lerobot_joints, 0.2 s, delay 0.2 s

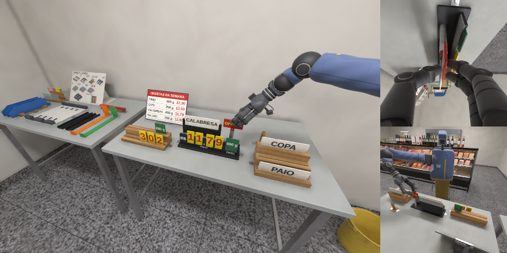R joints 111 56 -102 103 -55 30 -14, 806 -210 1039, 12 61 -78, -96 26 5, 8, tips 0 -15 176, 15 15 178, -15 16 177. Torso joints 576. Base. Head 2 32. Camera 146 -4 1414, 85 3 -53, 4 -100 -1
{"j1.pos": 110.9, "j2.pos": 55.6, "j3.pos": -102.1, "j4.pos": 102.9, "j5.pos": -55.5, "j6.pos": 29.6, "j7.pos": -14.2, "grip.pos": 5, "thumb_x.pos": 0.0, "thumb_y.pos": -15.1, "thumb_z.pos": 176.0, "index_x.pos": 15.2, "index_y.pos": 15.2, "index_z.pos": 177.5, "middle_x.pos": -15.2, "middle_y.pos": 15.8, "middle_z.pos": 177.2, "t1.pos": 576.1, "forward.pos": 0.0, "left.pos": 0.0, "turn_left.pos": 0.0, "pan.pos": 2.1, "tilt.pos": 31.8}

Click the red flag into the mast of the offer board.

{"j1.pos": 117.2, "j2.pos": 60.5, "j3.pos": -100.8, "j4.pos": 110.0, "j5.pos": -58.1, "j6.pos": 26.6, "j7.pos": -9.8, "grip.pos": 31, "thumb_x.pos": 0.0, "thumb_y.pos": -36.1, "thumb_z.pos": 177.0, "index_x.pos": 15.2, "index_y.pos": 34.2, "index_z.pos": 178.5, "middle_x.pos": -15.2, "middle_y.pos": 34.4, "middle_z.pos": 178.1, "t1.pos": 576.4, "forward.pos": 0.0, "left.pos": 0.0, "turn_left.pos": 0.0, "pan.pos": 2.0, "tilt.pos": 31.8}
